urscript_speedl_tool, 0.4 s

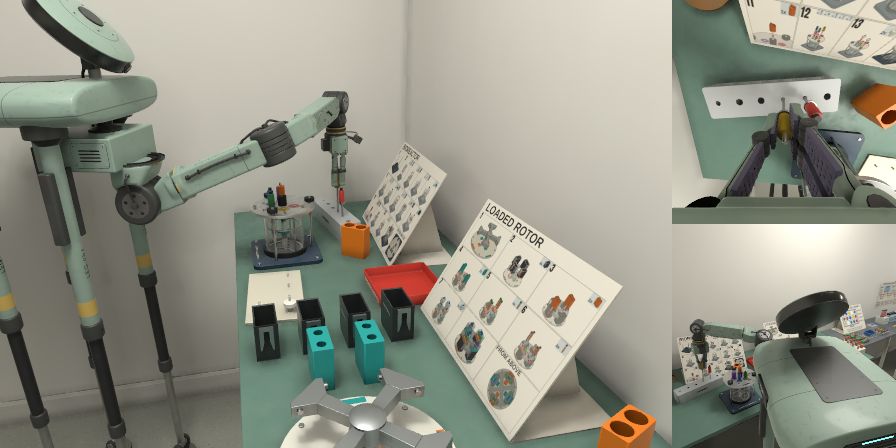R -9 451 1556, 0 100 0, 29 0 -96, 13. Base. Camera 624, -1 36 93, 100 3 0

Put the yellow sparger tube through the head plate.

speedl(in_tool([-0.014, 0.019, -0.180, 0.00, 0.00, 0.09]), a=5)
rq_move(239)
set_base([0.000, 0.000, 0.000])
